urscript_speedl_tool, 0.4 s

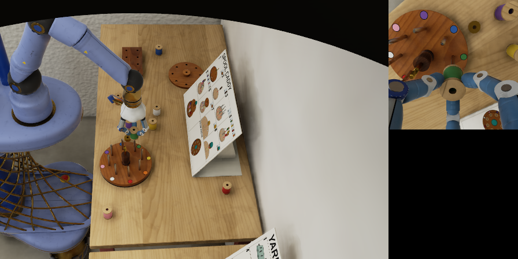R -118 1361 1080, 0 100 0, 85 0 53, 26, tips 0 -21 146, 18 10 146, -18 10 147. Base. Camera 1512, 6 78 63, 100 -7 0

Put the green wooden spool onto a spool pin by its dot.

speedl(in_tool([0.001, 0.001, 0.054, 0.00, -0.01, 0.00]), a=5)
rq_move(235)
set_thumb([0.000, 0.000, 0.000])
set_index([0.000, 0.000, 0.000])
set_middle([0.000, 0.000, 0.000])
set_base([0.000, 0.000, 0.000])
